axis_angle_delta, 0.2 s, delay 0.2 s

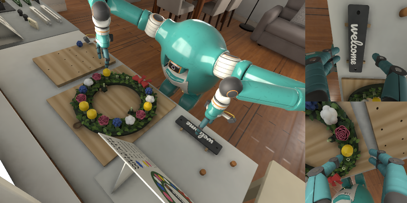R 447 -243 891, 0 0 -100, -33 -94 0, 62, tips 0 -41 145, 12 38 147, -12 39 146. L 339 319 844, -1 0 -100, 100 2 -1, 80, tips 0 49 146, 12 -48 147, -12 -48 147. Base. Camera 855 368 1413, -57 -37 -74, -68 71 16

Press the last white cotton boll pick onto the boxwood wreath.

right position: -3.3 -9.3 0.9; rotation: 0.03 -0.03 -1.00 5.2; gripper: 6.4; thumb: 0.0 -0.1 0.0; index: 0.0 0.2 0.0; middle: 0.0 0.0 0.0
left position: 0.0 0.0 0.0; gripper: 8.0; thumb: 0.0 0.0 0.0; index: 0.0 0.0 0.0; middle: 0.0 0.0 0.0
base: 0.0 0.0 0.0
